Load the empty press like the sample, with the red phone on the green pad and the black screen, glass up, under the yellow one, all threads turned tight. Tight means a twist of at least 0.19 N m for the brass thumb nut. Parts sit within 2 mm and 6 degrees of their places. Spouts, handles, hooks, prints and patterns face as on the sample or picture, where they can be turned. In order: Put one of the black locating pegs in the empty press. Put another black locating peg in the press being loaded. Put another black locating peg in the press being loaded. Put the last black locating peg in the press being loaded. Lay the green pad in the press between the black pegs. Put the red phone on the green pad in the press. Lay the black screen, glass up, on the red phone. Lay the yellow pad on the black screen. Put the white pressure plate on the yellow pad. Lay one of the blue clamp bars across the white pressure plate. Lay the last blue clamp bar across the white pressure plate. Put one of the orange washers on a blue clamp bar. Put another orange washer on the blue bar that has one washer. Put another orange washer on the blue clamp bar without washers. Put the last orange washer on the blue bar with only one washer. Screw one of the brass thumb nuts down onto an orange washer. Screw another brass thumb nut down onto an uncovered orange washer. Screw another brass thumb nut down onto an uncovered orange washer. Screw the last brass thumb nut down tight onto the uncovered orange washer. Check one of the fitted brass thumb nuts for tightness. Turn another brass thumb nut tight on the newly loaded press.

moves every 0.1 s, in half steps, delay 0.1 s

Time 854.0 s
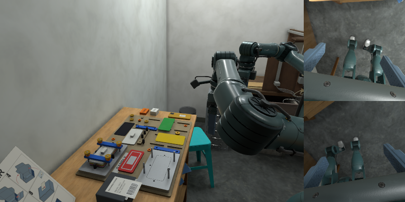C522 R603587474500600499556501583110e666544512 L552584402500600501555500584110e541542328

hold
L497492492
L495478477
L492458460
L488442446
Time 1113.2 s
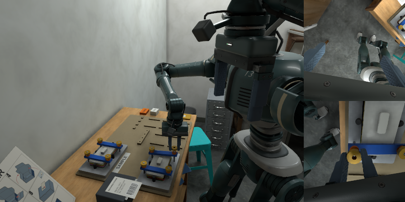C522 R520638440500600499400500504025e512567513 L539538340499600500481499598110e595518303

R500520500
R500518500
R500516500
hold
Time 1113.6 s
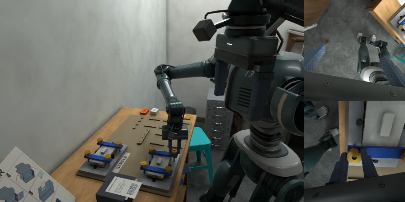C522 R520641440500600499400500503025e512568513 L539538340499600500481499598110e595518303

hold
hold
R500506500500544500500
R500504500500588500500
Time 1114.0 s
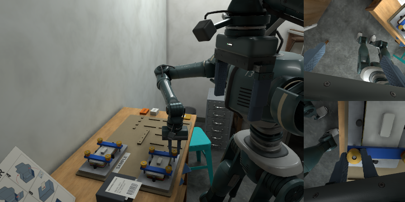C522 R520642440500600499400500507025e512568512 L539538340499600500481499598110e595518303

R500504500500606500500
R500504500499608498500
R500504500499610498500
R500504500499608498500e507520501
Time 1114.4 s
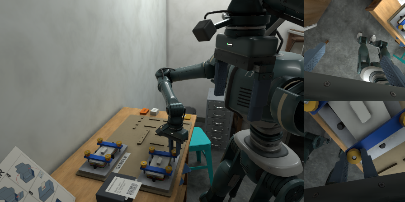C522 R520642440500600499440501580025e514574514 L539538340499600500481499598110e595518303

R498504501500610500500
R498504501500610500500
R498504501499608498500
R498504501499610498500
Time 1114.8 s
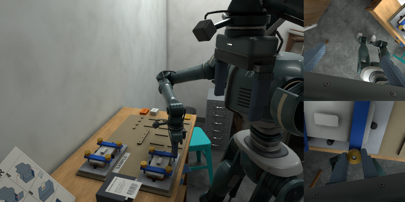C522 R520642440500600499505501600025e515577514 L539538340499600500481499598110e595518303

R498504501500608500500
R498504501500608500500
R498504501500608500500e508518502
R499504503499608498500
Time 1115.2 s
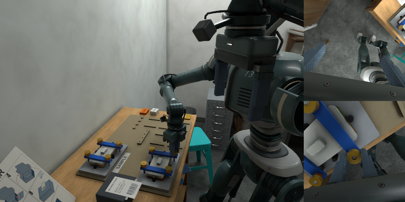C522 R520642439500600499574501567025e517582515 L539538340499600500481499598110e595518303

R499504503499610498500
R499504503502608499500
R499504503502608499500
R501504502500608500500
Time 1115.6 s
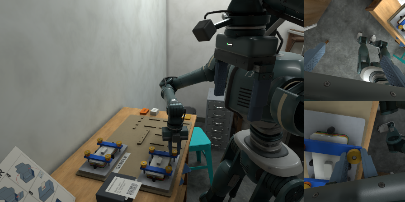C522 R520642439500600499599500485025e520588515 L539538340499600500481499598110e595518303

R501504502500610500500
R501504502499608498500
R501504502499606498500
R503504501499608498500
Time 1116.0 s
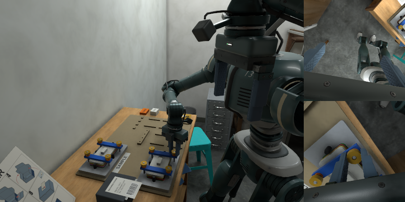C522 R520642440500600499567499426025e522592515 L539538340499600500481499598110e595518303

R503504501501610497500e514524497
R503502501501610497500
R502502499499610498500
R502502499500608500500
